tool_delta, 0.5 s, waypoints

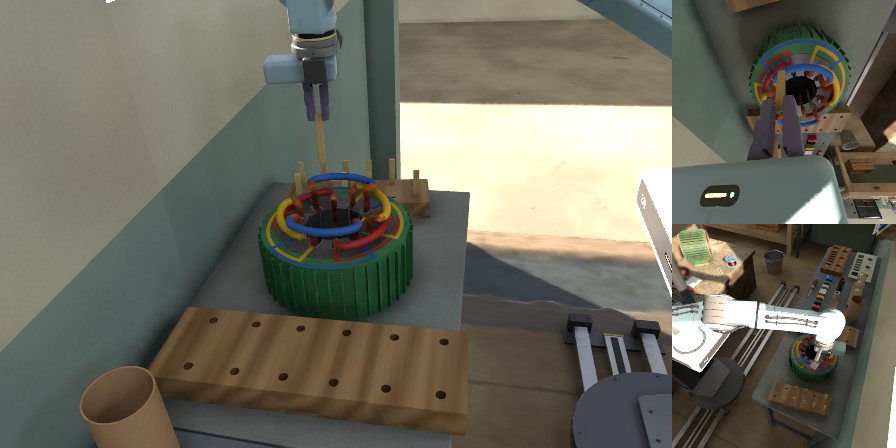R -47 315 806, -1 100 0, 100 1 -5, 10. Base. Camera 561, -4 55 84, 100 8 0

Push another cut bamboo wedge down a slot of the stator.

R376520509500499493490 B500500500
